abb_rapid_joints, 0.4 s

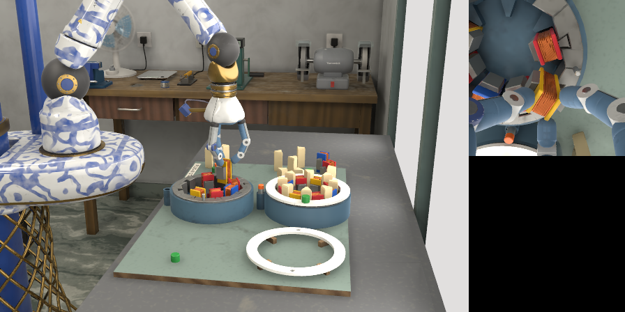R joints -17 26 -40 118 24 44 -92, 440 -108 116, 1 1 -100, 58 81 1, 25, tips 0 -20 146, 19 11 147, -17 10 146. Torso joints 524. Base. Camera 421 -1359 528, 3 95 -31, 100 -4 -1
MoveAbsJ [-17.3,25.6,-39.9,118.1,24.2,44.2,-91.8], vmax, fine, tool0;
g_MoveTo 25.2;
Set_thumb [0.0,-20.4,146.1];
Set_index [18.6,10.6,146.5];
Set_middle [-17.3,10.0,145.9];
Set_torso [524.0];
Set_base [0.0,0.0,0.0];

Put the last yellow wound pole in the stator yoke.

MoveAbsJ [-16.4,26.7,-38.9,118.5,25.2,42.7,-92.7], vmax, fine, tool0;
g_MoveTo 10.3;
Set_thumb [0.0,-9.1,141.1];
Set_index [2.4,1.1,138.4];
Set_middle [-2.6,2.2,138.8];
Set_base [0.1,0.0,0.0];
